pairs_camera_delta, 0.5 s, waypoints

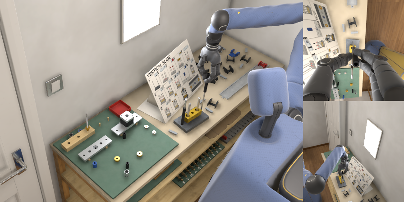R 282 -120 1934, -5 77 64, 67 50 -55, 0, tips 0 -13 176, 15 8 177, -15 10 178. Base. Camera 2334, 6 -73 -68

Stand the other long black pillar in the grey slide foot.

position x=-6 y=+68 z=+64 rotation rx=+0.0 ry=-0.1 rz=+0.1 grip=-1 thumb thumb_x=+0 thumb_y=+3 thumb_z=-1 index index_x=+0 index_y=-2 index_z=-1 middle middle_x=+0 middle_y=-3 middle_z=-1 | base forward=+0 left=+0 turn_left=+0.0
